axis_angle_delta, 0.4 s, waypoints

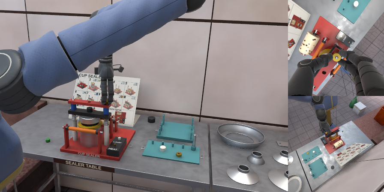R 600 -292 259, 0 0 -100, -86 -51 0, 15, tips 0 -20 176, 15 17 178, -15 17 178. Base. Camera -452 -700 659, 93 20 -32, 22 -97 4

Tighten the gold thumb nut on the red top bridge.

position: 0.0 0.0 0.1; rotation: 0.00 0.00 -1.00 42.8; gripper: 0.0; thumb: 0.0 1.2 -0.5; index: 0.0 -0.9 -0.3; middle: 0.0 -1.0 -0.4
base: 0.0 0.0 0.0
